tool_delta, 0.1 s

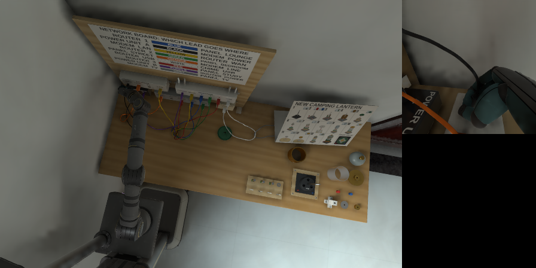R -368 1162 475, -2 70 71, -96 -21 17, 0, tips 15 33 88, 17 41 89, 5 38 52. Base. Camera 1356, 1 98 19, 100 -1 0

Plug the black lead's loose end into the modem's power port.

R498499501500500500500t502516490i503486489m500500500
